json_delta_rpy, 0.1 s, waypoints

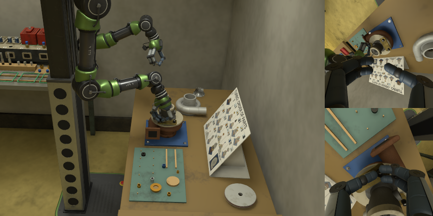R 378 -98 121, -5 3 -100, -87 48 6, 4, tips 0 -11 129, 12 9 131, -12 10 131. L 351 141 322, 13 -58 -81, 60 69 -40, 21, tips 0 19 129, 12 -18 131, -12 -19 130. Base. Camera 341 -1667 1184, 2 85 -53, 100 0 4

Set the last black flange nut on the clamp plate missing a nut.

{"right": {"position": {"x": -0.2, "y": 0.2, "z": 0.8}, "rotation": {"roll": 0.3, "pitch": 0.5, "yaw": -0.5}, "grip": 0.14, "thumb": {"thumb_x": 0.0, "thumb_y": -9.0, "thumb_z": 0.0}, "index": {"index_x": 0.0, "index_y": 10.0, "index_z": 0.0}, "middle": {"middle_x": 0.0, "middle_y": 9.0, "middle_z": 0.0}}, "left": {"position": {"x": 0.2, "y": -0.9, "z": 0.0}, "rotation": {"roll": 0.6, "pitch": 0.1, "yaw": -0.3}, "thumb": {"thumb_x": 0.0, "thumb_y": -0.1, "thumb_z": 0.1}, "index": {"index_x": 0.0, "index_y": -0.6, "index_z": -0.1}, "middle": {"middle_x": 0.0, "middle_y": 0.1, "middle_z": 0.1}}, "base": {"forward": 0.0, "left": -0.1, "turn_left": 0.0}}
